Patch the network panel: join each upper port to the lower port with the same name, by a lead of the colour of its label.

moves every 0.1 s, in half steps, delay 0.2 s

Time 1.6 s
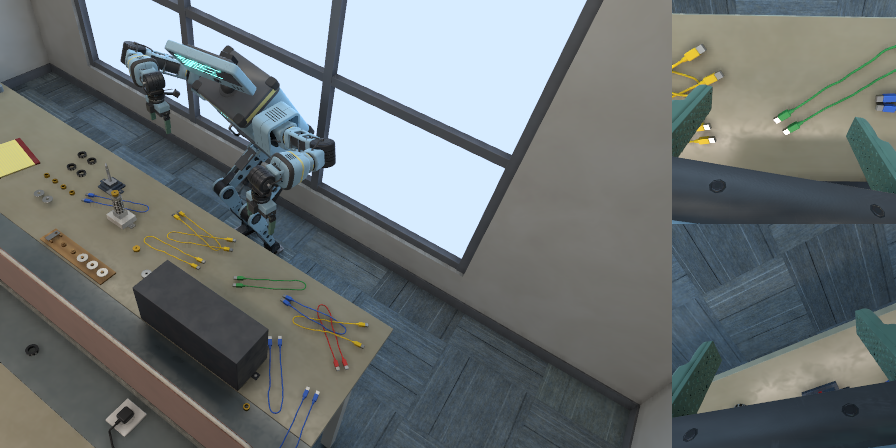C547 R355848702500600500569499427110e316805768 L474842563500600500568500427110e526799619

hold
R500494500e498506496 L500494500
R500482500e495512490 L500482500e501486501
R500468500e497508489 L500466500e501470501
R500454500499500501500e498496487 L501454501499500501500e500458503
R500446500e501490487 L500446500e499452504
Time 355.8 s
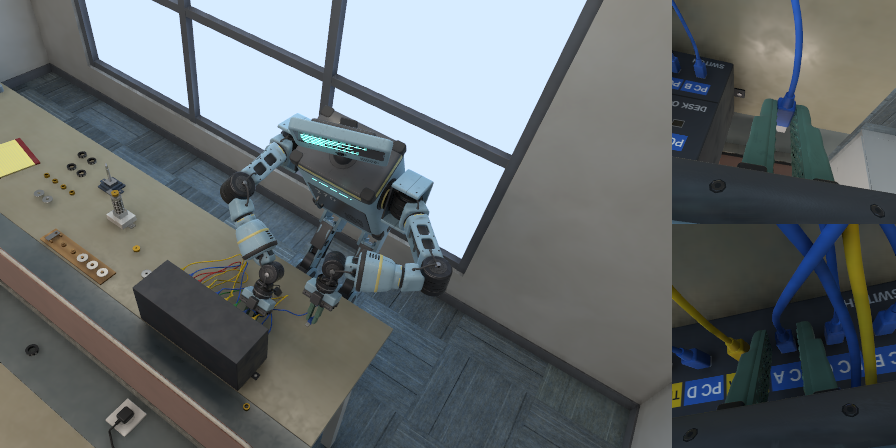C547 R468883479464578449582500442027e453803565 L522852469476591465582499443013e612800482

R509482511
R517460523e493458507
R524442533
R529430542 L499496501
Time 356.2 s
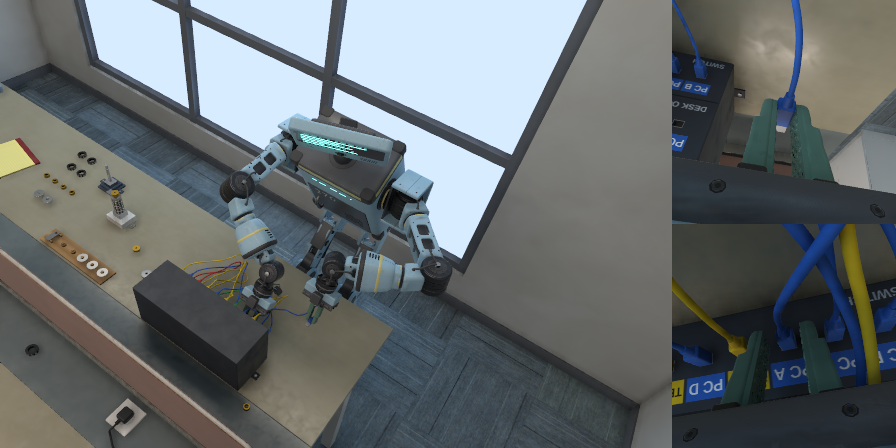C547 R469880480464578449582500443027e452799566 L522852469476591465582499443013e612800482

R534420546 L493476505
R534414549e493430523 L485454508
R524416554500502500500 L475436515
R507424561 L463430523
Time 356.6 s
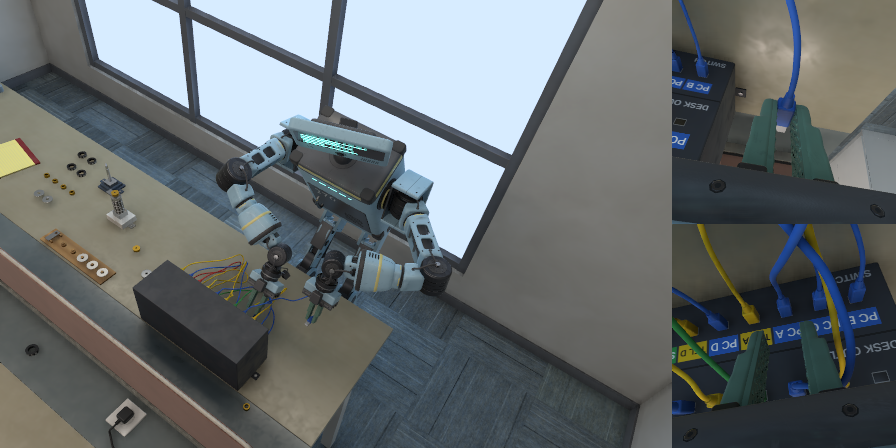C547 R476864490464578449582500443027e450785571 L521849470476591465582499443013e610798482

R475446569500498500500 L441444536
R444470576500494500500e437468575 L426470546e421472507
R430486577500492500500e432476587 L426514546e421490504
R426492576500490500500e433488595 L435554539e431518505
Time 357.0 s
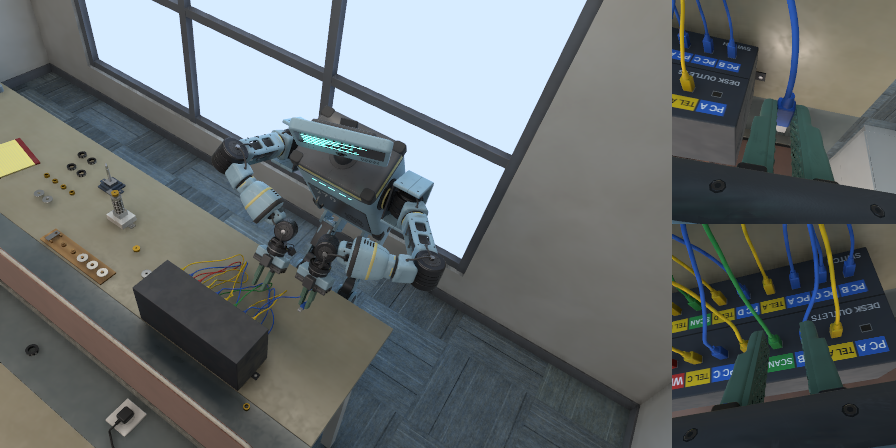C547 R474850504464578448583501444027e440775583 L511836476476591465582500443013e597791482

R427496572500490500500e434498602 L450582522501500501500e446538503
R427498572500490500500e433520610 L462590503e462546501
R426500573500488500500e437536621 L462580479e468542503
R427498572500488500500e447548624 L457560461
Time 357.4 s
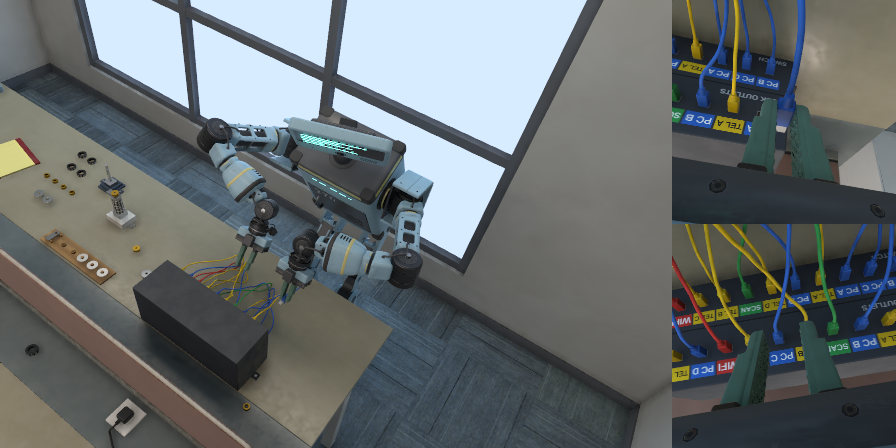C547 R458848520468577445587500450027e426775606 L498848483476591465582500443013e585798483

R431498567500490500500e460548625 L462538455
R437498561500492500500e475538617 L472522459
R447498549500492500500e488538594 L485510475
R462498536500492500500e494536573
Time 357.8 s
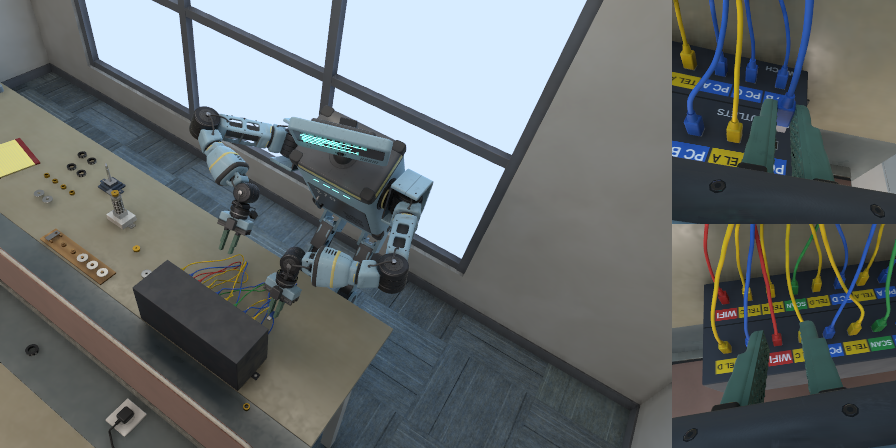C547 R442848536473577442591500458027e416785633 L490860475476591466582500443013e578803484

R478502521500496500500
hold
hold
hold
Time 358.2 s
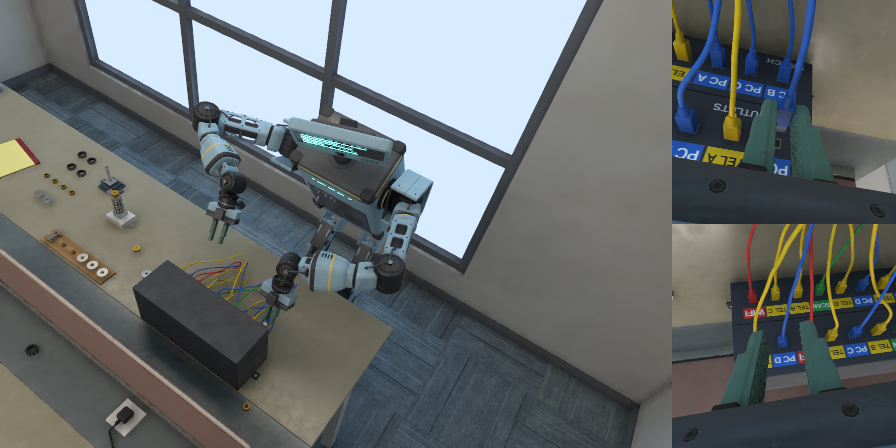C547 R435847543476577441592500462027e416790643 L488861473476591465582500443013e578804484

L491498486501498499500
L482496475506498497500
L483498477
L488500481
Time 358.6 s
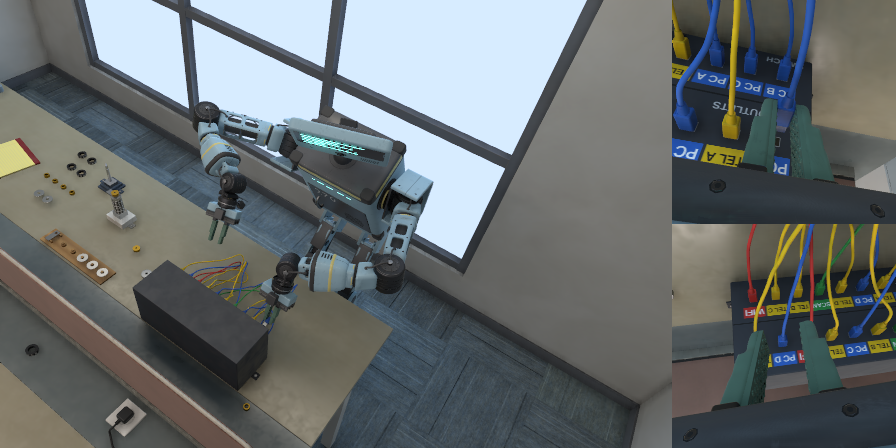C547 R435847542475577441592500462027e416790643 L487861471477591466583500443013e575804485

L489500485
L491500486499500501500
L489502482496500502500
L486504477494500503500
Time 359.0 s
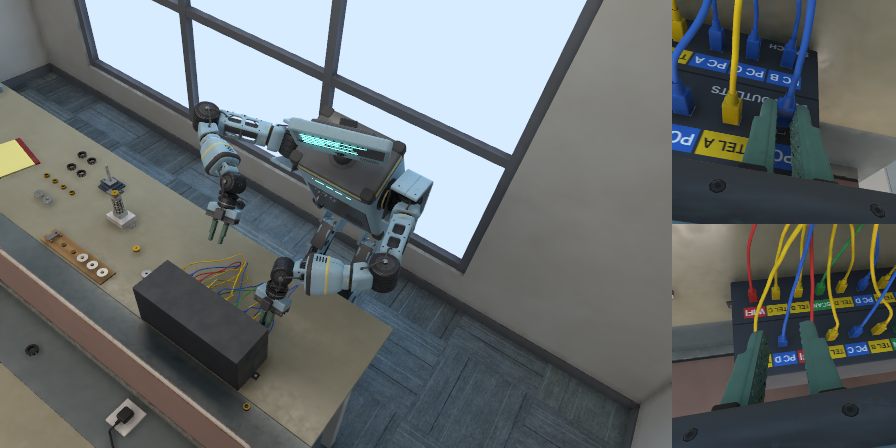C547 R435847542475577441592500462027e416790643 L484860468478592468583500443013e573804486

L486506477493500505500
L488508478492500506500
L489506479497500503500
L489504479504500498500
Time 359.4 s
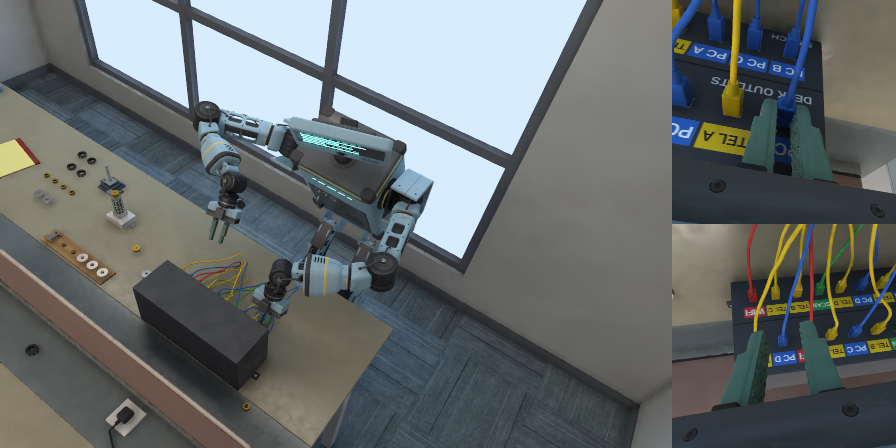C547 R435847543475577441592500462027e416790643 L483861466476591465582500443013e572805486

hold
L489504479499500501500
hold
hold
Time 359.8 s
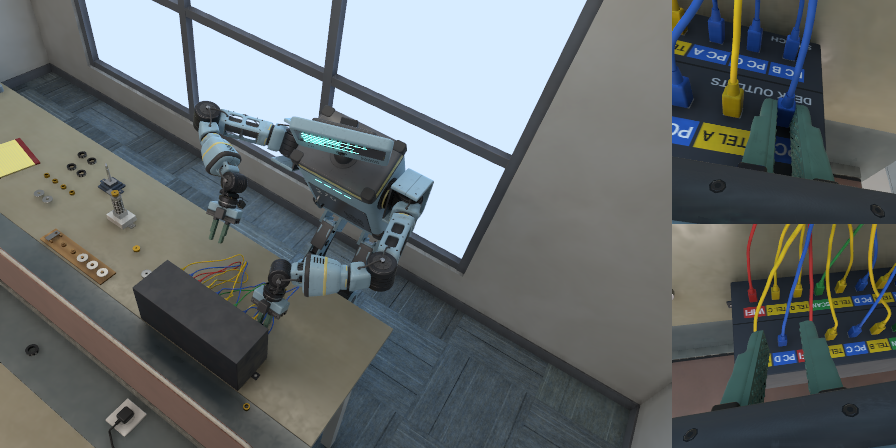C547 R435847543475577441592500462027e416790643 L483861466478592468582500443013e571805487

L485504475
L483504471
hold
hold
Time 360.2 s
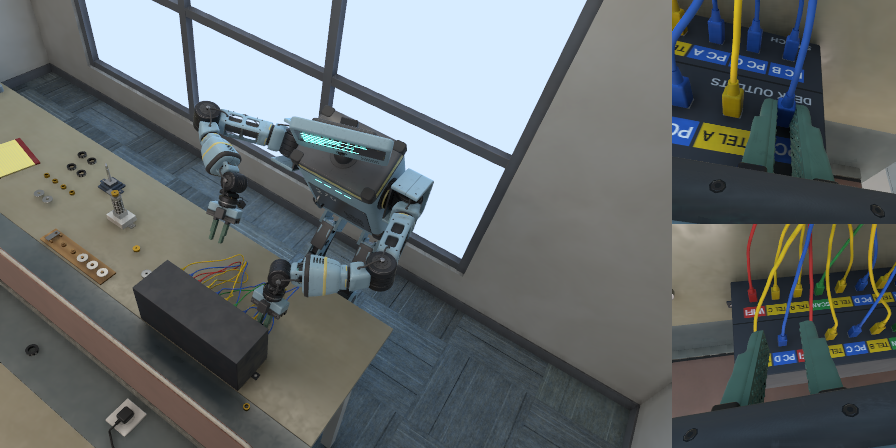C547 R435847543475577441592500462027e416790643 L483861466479593469582500443013e570805487

hold
L492504488497500503500e500490500
L500502497499500501500e503492497
L500502500500500500500
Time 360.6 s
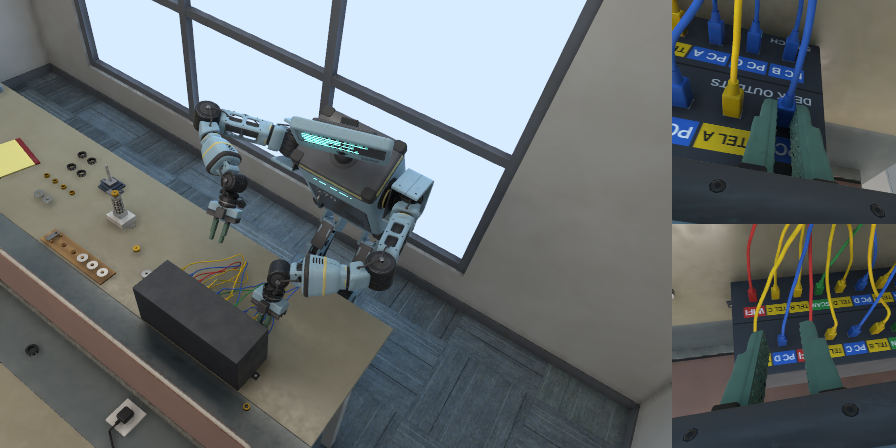C547 R435847543475577441592500462027e416790643 L483861466479593470582500443013e571804487

L499502499500500500514
hold
hold
hold
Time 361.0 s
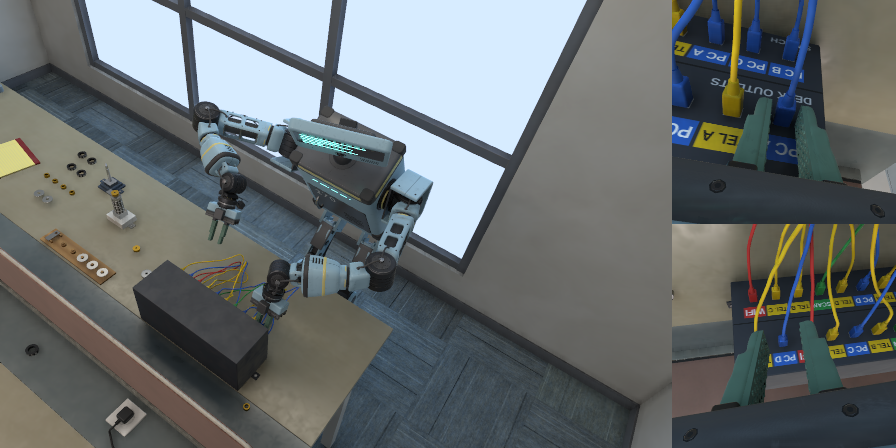C547 R435847542475577441592500462027e416790643 L483861465479593469582500443027e571804487

L501496501
L505478507
L512454514
L527440521
L544436523
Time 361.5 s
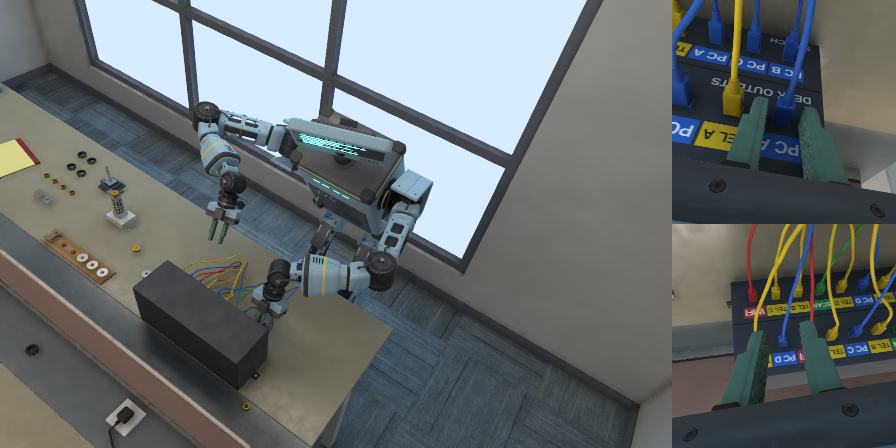C547 R435847542475577441592500462027e416790643 L484857467479593470582500443027e573802486

L566448519496504502500e571468484
L586466515492508506500e598478481
L597486509489510509500e611492484
L599502506488512511500
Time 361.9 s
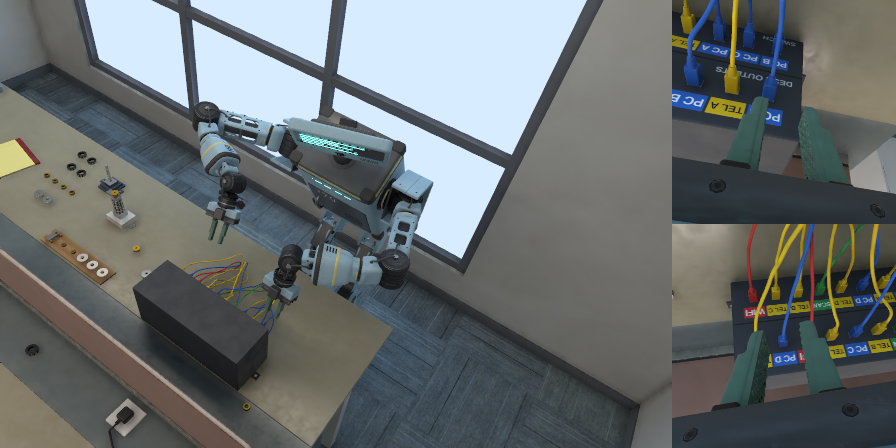C547 R435847542475577441592500462027e416790643 L495845471477592467581499441027e588795483

L599508503486512512500
L598516502486512512500
L592514502486512512500
L584512503486512512500
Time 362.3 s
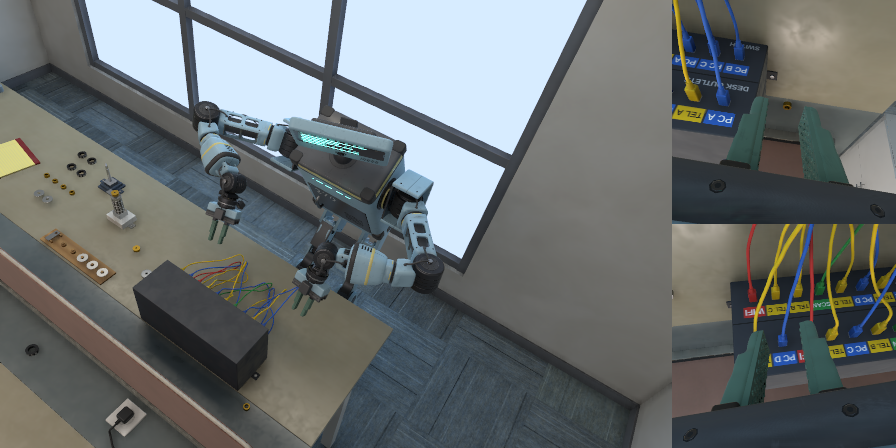C547 R435847542475577441592500462027e416790643 L517845472466586461576500435027e615799483

L568510502488510511500
L550506502492508509500
L527504500496506504500
L507502498499502501500
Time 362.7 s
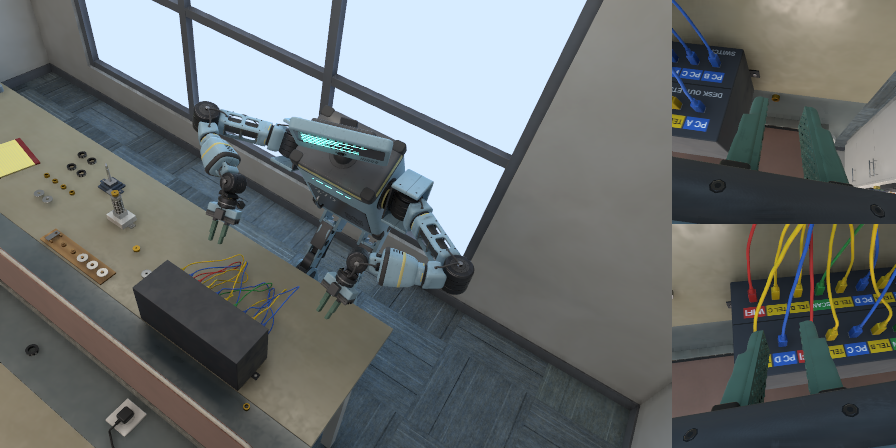C547 R435847542475577441592500462027e416790643 L534848473455578456570500429027e637803489

L499500499
hold
R500500500500500500540 L500500500500500500540
R500500500500500500540 L500500500500500500540
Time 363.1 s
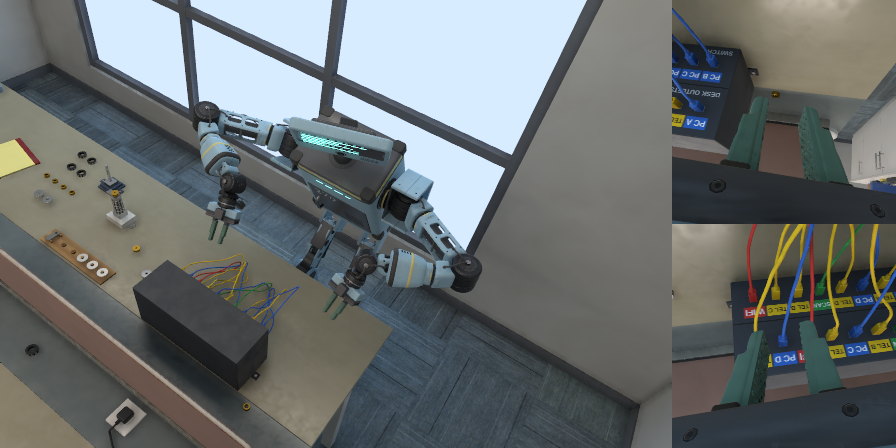C547 R435847542475577441592500462027e416790643 L536848473453577456569500427027e638803490

R500500500500500500540 L500500500500500500540
R500500500500500500540 L500500500500500500540
R500500500500500500540 L500500500500500500540
R500500500500500500532 L500500500500500500532
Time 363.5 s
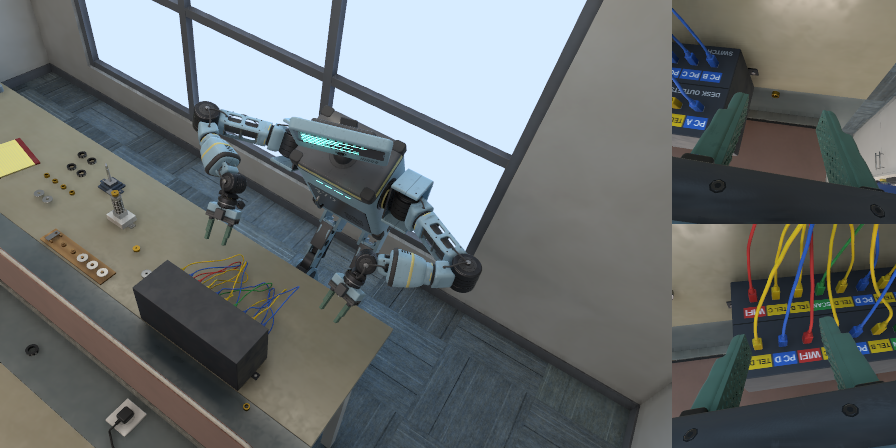C547 R435847542475577441592500462071e416790643 L536848473453577456569500427071e638804490

hold
hold
hold
hold
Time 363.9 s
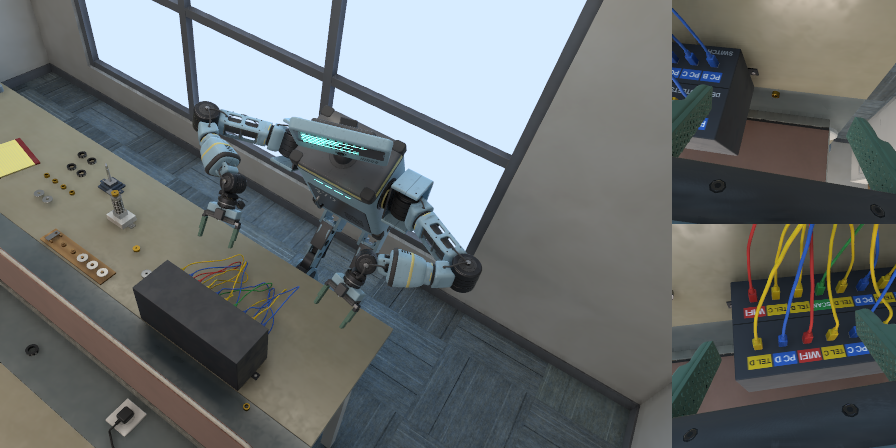C547 R435847542475577441592500462110e416790643 L536848473453577456569500427110e638804490

hold
hold
hold
hold
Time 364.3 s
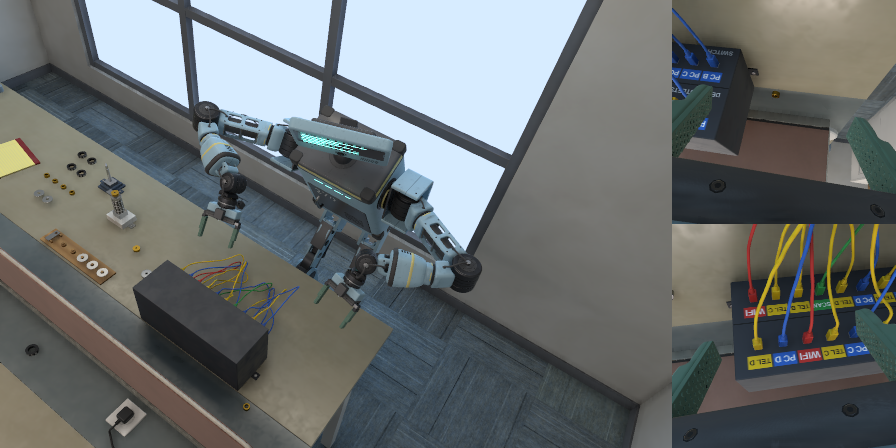C547 R435847542475577441592500462110e416790643 L536848473453577456569500427110e638804490

hold
hold
hold
hold
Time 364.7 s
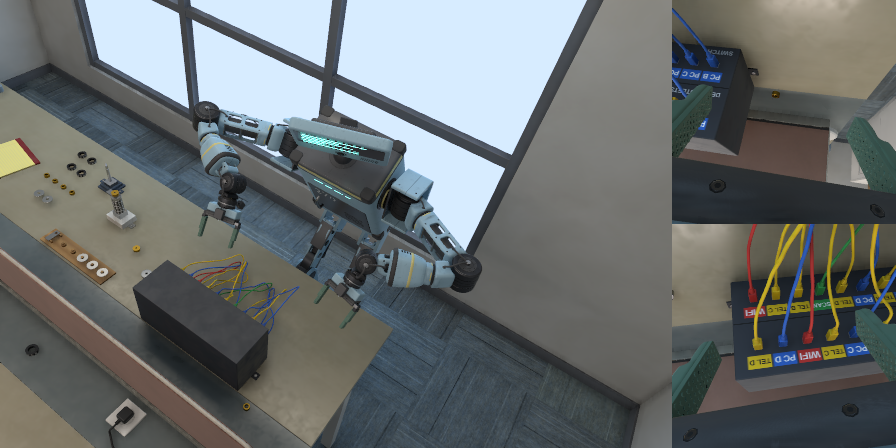C547 R435847542475577441592500462110e416790643 L536848473453577456569500427110e638804490

done
